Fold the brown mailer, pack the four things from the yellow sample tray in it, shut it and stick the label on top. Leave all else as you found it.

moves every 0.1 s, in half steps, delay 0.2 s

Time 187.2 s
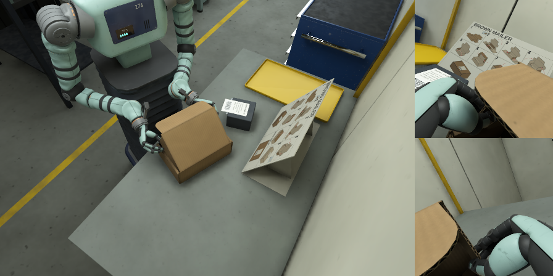C554 R459711391589535469467500406010t513526604i518549606m504547605e360698454 L508711425528533410404501470000t516462603i517452605m503453605e477700530

R467494537499498502500t500480500i500518499m499518500e474490559
R447486527501492511500t499481500i500517500m499519500 Lt501472483i499522490
R434476503501484522500t500483500i500516500m499519499
R430466475503472537500t500483499i500517500m500519500e401458400
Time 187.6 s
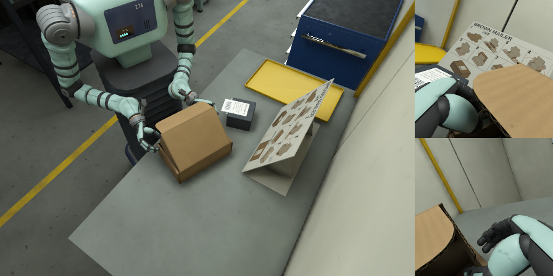C554 R452710397588538471469499405050t513506604i518569605m504568605e353696461 L508711425528533410404501470000t516462603i517452605m503453606e478700530

R443454456503462549500m500516500e409438343
R483440450502454558500i500507500e461432312
R524430453503452562500i500504499e522434305
R548424457502452564500e567430311
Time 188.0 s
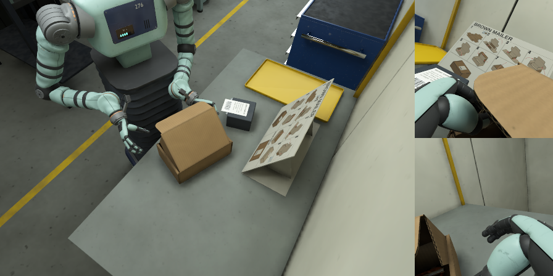C554 R441701390575566494496494400081t513490603i518586605m504588606e337685432 L508711425528533410405501470000t516462603i518452606m503453606e478700530

R556422459502452564500e595420329
R558426465503454562500 L503500499
R563434477503456560500 Lt502471482
R570454511501460553500e630416413
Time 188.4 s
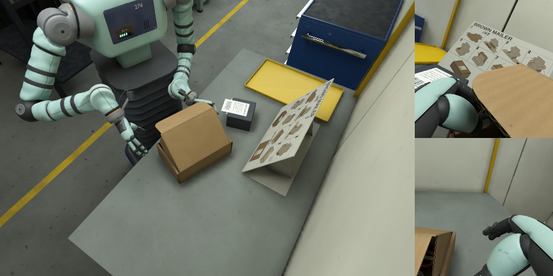C554 R450688382535592515532503405081t513489603i518586605m504590605e356669396 L508711425528533410405501470000t516462603i518452606m503453606e477700530

R580478545502464545500
R587498569502470539500
R589510580502476532500
R584518572500486519500
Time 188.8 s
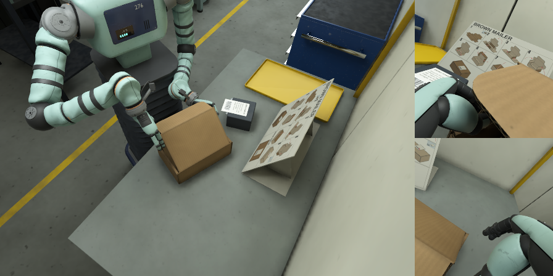C554 R463683387499598520551518416081t513489603i518586605m504590605e385655383 L508711424528533410405501470000t516462603i518452606m503453606e477700530

R568522556500494506500e582512527
R537514533
hold
hold
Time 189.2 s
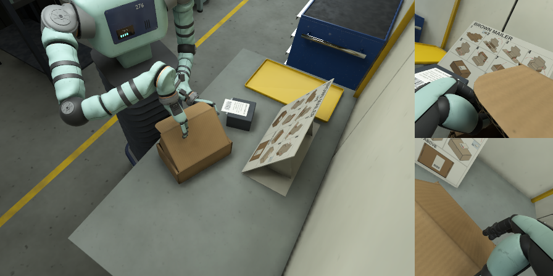C554 R480687402484597520556525421081t513489603i518586605m504590605e404655387 L509711425528533410404501470000t516463603i518452606m503453606e477700530

R498498499
hold
hold
Lt502477488i499517493m501508496
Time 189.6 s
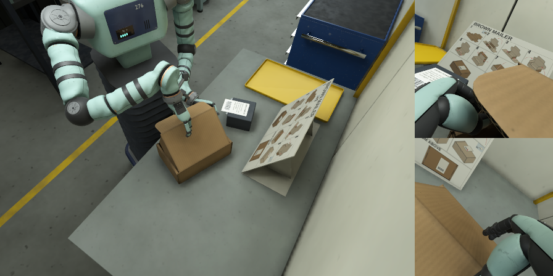C554 R480687402485597520556525421081t513489603i518586605m504590605e404655387 L508711424528533410404501470000t516462603i518452606m503453606e477700530

L497498501t501492497i500506498m500503499
L495498503t500501500i499500500m500499500
R497498501 Lt499501500i499499500
R497504503498500499500 Lt499502500i499498500m500498500
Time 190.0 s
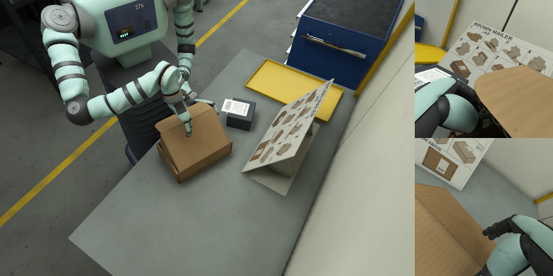C554 R480687402485597520556525421081t513489603i518586605m504590605e404655387 L508711425528534410404501470000t517463604i519451606m504452606e477700530

R496510505 L496498505t499502499i500498499m500498499
R496512505499502497500 Lt499507500i499495499m500495499
R496512505499502497500 L496498507t498513500i499490498m500490499
R496514505496502499500i500504499 L485496520t498518501i499484498m500486500
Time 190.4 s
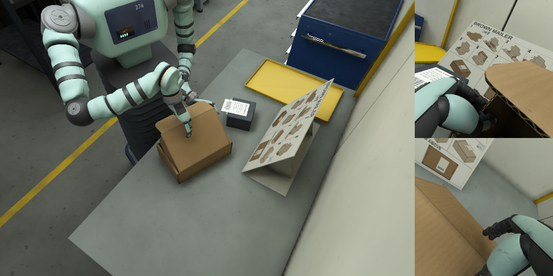C554 R480690402486597519556524421081t513489603i518586605m504590605e403657388 L508711425528534410404500471006t516466603i518447606m503449605e477700531

R498514506 L477492537t498516501i500488500m500488500
R498514506498500499500i500503499 L479490546i501494500
R496514507t500502501 L490490549500500500500t499506500i501500501
L515486551
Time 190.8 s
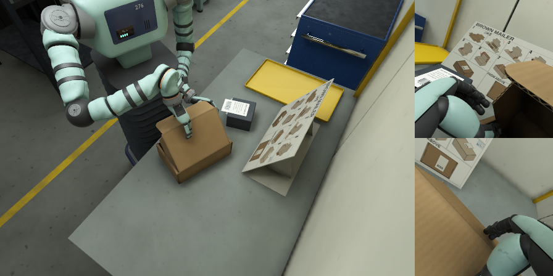C554 R480692402487598518555522420081t513488603i518590604m504590605e403659389 L504710430527534410404500471035t514483604i517433605m503436605e474699537

R499504502500502500500m500499500 L539484553e505486554
Rt500501500i500499500 L549482556e494484555
L548480554e486484550
L529486533e488490530
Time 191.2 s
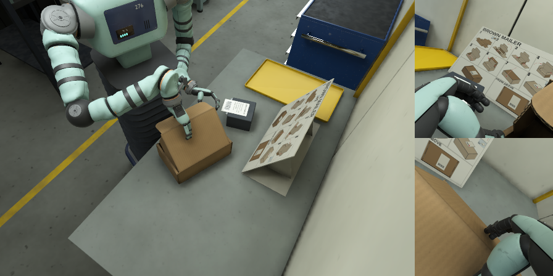C554 R479694403488598517555521419081t513489603i518591604m504590605e403659389 L509708442527534410404500471039t513486604i518434605m503434605e474696549

Ri500499501
Rm500499501
hold
Rm500498501
